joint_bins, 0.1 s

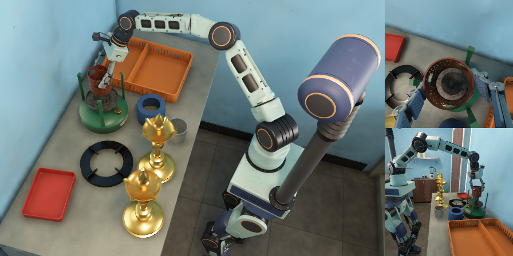R joints 30 58 45 61 -18 54 -47, 747 -4 267, 32 34 -89, 74 -67 1, 88. Torso joints 436. Base. Camera 50 813 1417, 19 -55 -81, -89 -45 10

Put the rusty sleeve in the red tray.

126 123 128 126 129 133 131 145 128 128 128 128
